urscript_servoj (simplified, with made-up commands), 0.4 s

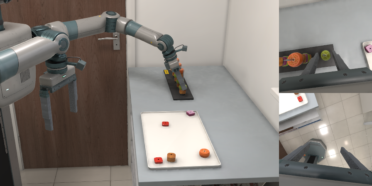R joints 107 44 -87 121 -72 96 -101, 486 -191 1075, 0 0 -100, 0 -100 0, 128. L joints 98 74 -110 86 -104 60 45, 642 663 889, 36 19 -92, 46 -89 0, 56. Torso joints 673. Base. Camera 1161 -1058 1644, -37 83 -41, 91 41 0
right: servoj([1.8691, 0.7654, -1.5119, 2.1155, -1.2493, 1.6829, -1.7664])
right: rq_move(0)
left: servoj([1.7080, 1.2946, -1.9182, 1.4985, -1.8173, 1.0463, 0.7834])
left: rq_move(144)
set_torso([0.673])
set_base([0.000, 0.000, 0.0000])

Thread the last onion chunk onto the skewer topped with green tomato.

right: servoj([1.8687, 0.7656, -1.5121, 2.1147, -1.2495, 1.6830, -1.7674])
left: servoj([1.7974, 1.3296, -1.8571, 1.6724, -1.8414, 1.2164, 0.8665])
set_base([0.000, 0.000, 0.0002])
